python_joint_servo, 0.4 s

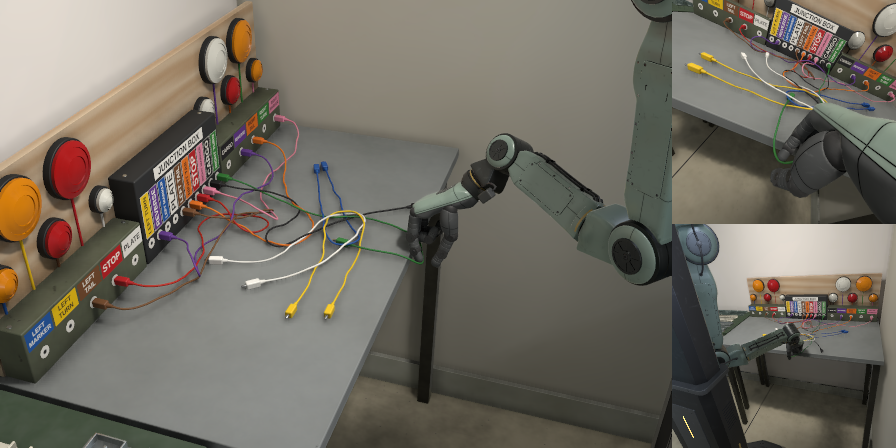R joints 42 -12 110 33 -75 -35, 427 -130 -3, 2 24 -97, 100 -7 0, 5, tips 19 38 149, 21 73 150, 8 53 89, -13 49 79. Torso joints 761. Base. Camera 141 1116 880, 31 -79 -54, -93 -35 -1
arm.servo_j([0.726, -0.216, 1.913, 0.569, -1.305, -0.617])
arm.gripper.move(0.005)
arm.move_thumb(0.019, 0.038, 0.149)
arm.move_index(0.021, 0.073, 0.150)
arm.move_middle(0.008, 0.053, 0.089)
arm.move_ring(-0.013, 0.049, 0.079)
torso.move(0.761)
base.move(0.000, 0.000, 0.000)

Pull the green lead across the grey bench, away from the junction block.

arm.servo_j([0.765, -0.245, 1.940, 0.581, -1.326, -0.651])
arm.gripper.move(0.006)
arm.move_index(0.020, 0.074, 0.151)
